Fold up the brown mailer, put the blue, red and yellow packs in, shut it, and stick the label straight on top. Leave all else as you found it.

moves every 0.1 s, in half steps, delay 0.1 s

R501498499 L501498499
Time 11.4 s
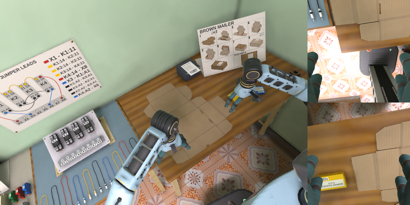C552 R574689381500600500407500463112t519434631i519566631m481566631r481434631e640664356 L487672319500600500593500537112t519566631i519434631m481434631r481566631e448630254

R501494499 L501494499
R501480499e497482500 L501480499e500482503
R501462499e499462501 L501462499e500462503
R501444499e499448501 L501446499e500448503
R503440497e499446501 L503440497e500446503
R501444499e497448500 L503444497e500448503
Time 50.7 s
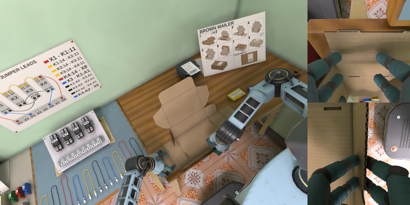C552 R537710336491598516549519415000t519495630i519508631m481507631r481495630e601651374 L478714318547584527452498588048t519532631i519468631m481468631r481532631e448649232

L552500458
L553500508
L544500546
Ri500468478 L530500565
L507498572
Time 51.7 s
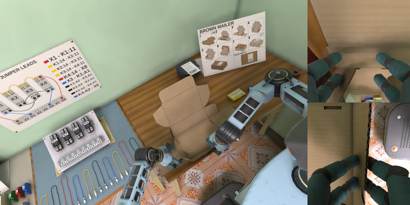C552 R536710336491598516549519415000t519495630i519508631m481507631r481494630e601651374 L487713330548584526454499589048t519532631i519468631m481466631r481532631e448654240

L566500544m500503499
L568500532
L560500520
L550498511
L530500503
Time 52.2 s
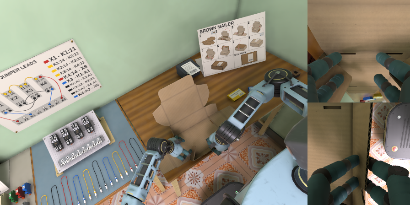C552 R536710336491598517548519415000t519495630i519508631m481507631r481494630e601651374 L500713338547584526453498588048t519532631i519468631m481470630r481532631e449660251

Rt500518491m500469479r500527483 L510500498m500499501
L487500488
L468500482m500498501
L453500471m500497501
L445498468
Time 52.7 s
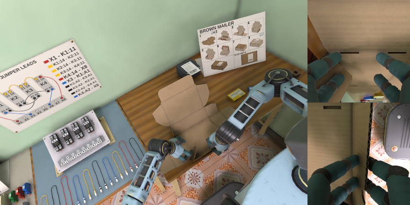C552 R536710336491598517548519415000t519495630i519508631m481507631r481494630e601651374 L499713336548584527453498588048t519532631i519468631m481470631r481532631e449660250

L435490462
L426480456504504501500m500498500
L417472451524518509500m500500499
L417466448549534518500
L427468452572550525500
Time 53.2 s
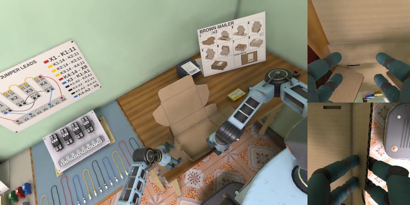C552 R536710336491598516548519415000t519495630i519508631m481507631r481494630e601651374 L483710327547583531458490590048t519532631i519468631m481467631r481532631e448653238

L442472460585560529500
R501504501 L449476467591564531500
R501500501 L451478471592564533500
R501494501 L451478471595564533500
R501488501499500501500 L453478471595564533500
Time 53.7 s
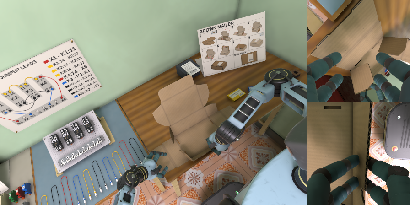C552 R536710336491598516548519415000t519495631i519508631m481507631r481494630e601651374 L471704320551565557505432573048t519532631i519468631m481468631r481532631e451638220

R503480503493500502500 L458482472589562530500
R505470507485500502500 L463490472580556528500
R508464512478500504500 L480510474559540519500
R508460515475498507500 L495528476536524511500
R508466515478498507500 L505530483517510505500
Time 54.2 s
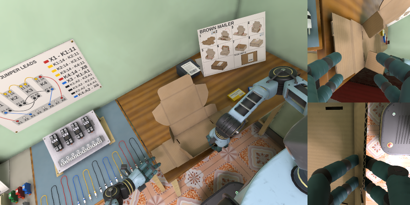C552 R537705338490599508548511413000t519495631i519507631m481507631r481494630e605650375 L463702314565540564540410517048t519532631i519468631m481468631r481532631e451637219

R506472511482498505500 L505516491506504503500
R505484507489500503500
hold
hold
hold
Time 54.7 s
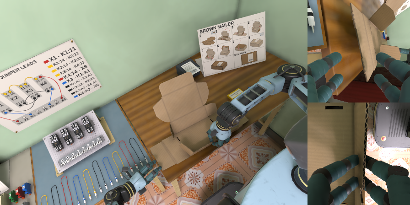C552 R537701339488599498549504413000t519495631i519507631m481507631r481494630e612648376 L463705312566538564541410511048t519532631i519468631m481468631r481532631e451639219

R503500500t499518490i500467477
hold
L504498498
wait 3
L526500513
L549500526
L574498538501502499500
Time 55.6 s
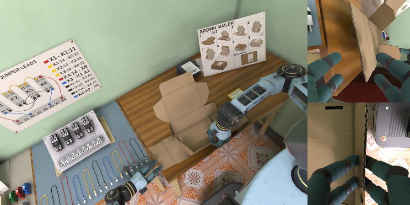C552 R537701339488599498549504413000t518495631i519507631m481507631r481494630e612648376 L465705313566539564541410512048t519532631i519468631m481468631r481532631e451639219

L580496540
R501506496503500500500 L575496539501504499500
R501512493508500500500 L562494533501504499500
R498522487514500499500 L543484524504504496500
R497530486518502498500 L532472516507504493500
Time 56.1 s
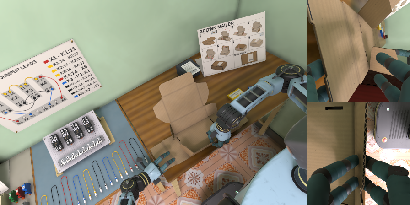C552 R537702339488599501549506413000t518495631i519507631m481506631r481494630e611649376 L480705322568537563540409510048t519532631i519468631m481468631r481532631e450643222

R496538483522502496500 L527458512509508490500
R498540485525502496500 L529446513511512485500
R501532487518500498500 L532442516513514482500i500502500
R501524493 L536442520516516479500i500503500
R503516497 L542446522516516477500i500504500
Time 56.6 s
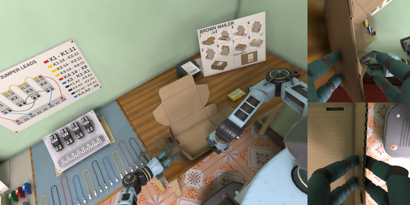C552 R536709336490598516548518414000t518495631i519507631m481506631r481494630e602651374 L486695325576526560532405501050t519532631i519466631m481467631r481532631e450645223

R503514500 L548454525517518475500e494534536
L552470529517520472500e495546547
R503510503 L551486530519520471500m500503501e498556555
R502510504494500497500 L531516520516514474500i500499500
R499512507491500495500 L509540505511508483500i500499500
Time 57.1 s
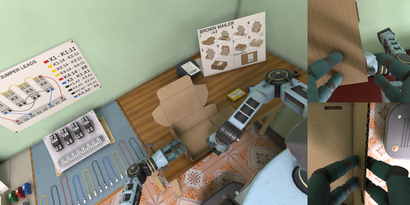C552 R536710336491598517548519415000t518495631i519507631m481506631r481494630e601652374 L496687330586503551512402485047t519532631i519469631m481467631r481532631e449653231

R498510511487500493500 L497556497501502499500
R496510513484500491500t500520488i500469480m500470480r500527482 L500556500491498516500
R495510517480500490500 L507550504483494528500
R494510519478500488500 L513538509479492538500m500497500
R494512519480500490500 L516528512471488549500m500497500
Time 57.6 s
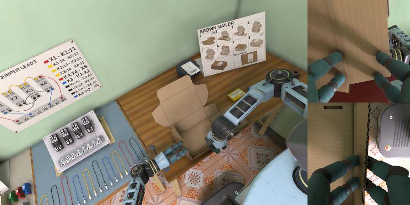C552 R535710337497600507549508413000t519495630i519508631m481507631r481494630e602652374 L496698330586508550517402488048t519532631i519468631m481470632r481532631e450658235

R495512517483500492500 L518516519464486562500
R496514513486500495500 L519510520461484570500
R498514511490500496500 L519506520463484570500
L512502516475486551500r500496500
L505502513487492529500
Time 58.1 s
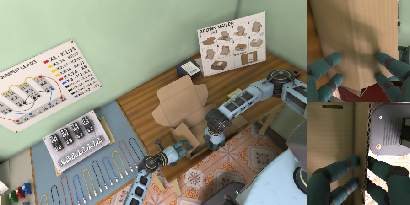C552 R535710339502600496549496413000t519496630i519508631m481507631r481495629e603652374 L500702333566557549558420515048t519532631i519468631m481468631r481535631e447649235

R499514507 Lr500496500
L502504504r500495500
hold
Lr500494500
R500502503
hold
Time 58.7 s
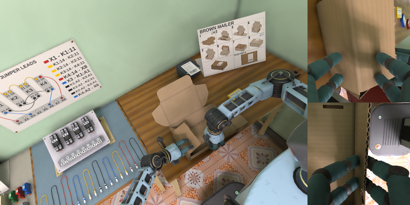C552 R535710339502600496549495413000t519496630i519508631m481507631r481495629e602652374 L500702334561563549563425518048t519532631i519468631m481468631r481534631e447647237

R500502503 Lr500494500
hold
Lr500494500
R503500500 Lr500494500
Lr500494500
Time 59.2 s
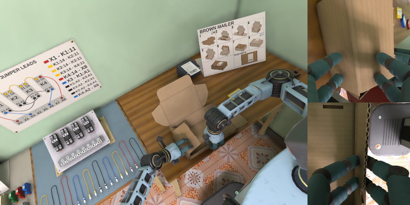C552 R534709339502600496549495413000t519496630i519508631m481507631r481494629e602652374 L500702334561563549563425519048t519532631i519468631m481468631r481533631e447647237

hold
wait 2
Rt500511495i500482491m500482491r500515492 Lr500493499
Rt500500499i500499499m500499499r500501499
Rt500497500i500503500m500503500r500498500
Rt500496500i500504500m500504500r500496500
